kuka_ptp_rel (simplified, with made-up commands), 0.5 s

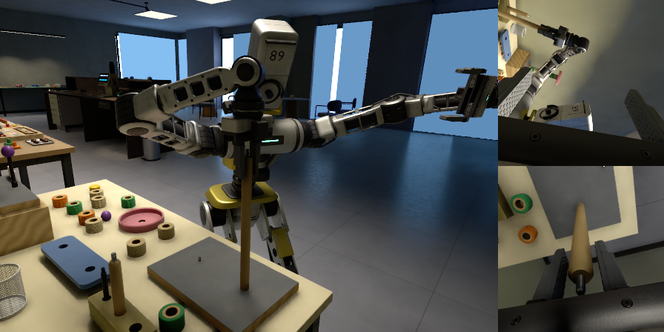R joints 122 46 -91 96 -65 108 -148, 413 -217 334, 0 0 -100, -36 93 0, 33. L joints -55 129 52 38 25 108 -160, 479 343 499, -1 -100 2, 14 2 99, 110. Torso joints 275. Base. Camera 997 -486 533, -87 41 -28, 42 91 2

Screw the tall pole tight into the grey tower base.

R: PTP_REL {A1 -0.35, A2 0.18, A3 0.46, A4 0.13, A5 -0.15, A6 0.12, A7 -2.75}
R: GRIP(16.2)
L: PTP_REL {A1 0.03, A2 -0.02, A3 -0.01, A4 0.05, A5 -0.01, A6 -0.03, A7 -0.01}
